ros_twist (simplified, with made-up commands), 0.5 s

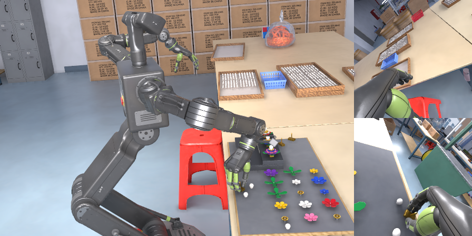R 281 -447 28, -1 0 -100, -88 -47 1, 13, tips 15 32 124, 24 60 125, 6 60 125, -10 40 61, -21 40 55. L 314 455 254, 0 0 -100, -100 0 0, 96, tips 15 12 123, 21 -106 124, 4 -106 125, -13 -107 122, -28 -104 102. Base. Camera -153 -1725 815, 16 92 -35, 97 -21 -9

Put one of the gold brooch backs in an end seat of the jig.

right_twist: {linear: {x: 0.070, y: 0.120, z: 0.056}, angular: {x: 0.00, y: -0.01, z: -0.49}}
right_gripper: {position: 0.000}
right_thumb: {thumb_x: 0.000, thumb_y: 0.000, thumb_z: 0.000}
right_index: {index_x: 0.000, index_y: 0.000, index_z: 0.000}
right_middle: {middle_x: 0.000, middle_y: 0.000, middle_z: 0.000}
right_ring: {ring_x: -0.002, ring_y: 0.002, ring_z: -0.006}
right_little: {little_x: -0.002, little_y: 0.002, little_z: -0.003}
left_twist: {linear: {x: 0.000, y: 0.000, z: 0.000}, angular: {x: 0.00, y: 0.00, z: 0.00}}
left_gripper: {position: 0.096}
left_thumb: {thumb_x: 0.000, thumb_y: 0.000, thumb_z: 0.000}
left_index: {index_x: 0.000, index_y: 0.000, index_z: 0.000}
left_middle: {middle_x: 0.000, middle_y: 0.000, middle_z: 0.000}
left_ring: {ring_x: 0.000, ring_y: 0.000, ring_z: 0.000}
left_little: {little_x: 0.000, little_y: 0.000, little_z: 0.000}
cmd_vel: {linear: {x: 0.000, y: 0.000}, angular: {z: 0.000}}
